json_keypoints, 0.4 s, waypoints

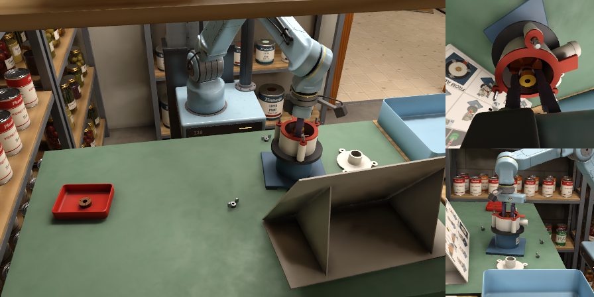R 608 166 145, 0 -1 -100, -92 40 0, 23. Base. Camera 1390 -173 721, -78 14 -61, 17 98 1
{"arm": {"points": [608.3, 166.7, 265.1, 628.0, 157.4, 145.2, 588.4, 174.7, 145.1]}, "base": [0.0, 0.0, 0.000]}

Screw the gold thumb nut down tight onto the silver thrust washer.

{"arm": {"points": [602.2, 161.5, 266.1, 607.7, 151.8, 146.2, 598.2, 169.6, 146.0]}, "base": [-0.1, -0.1, 0.000]}
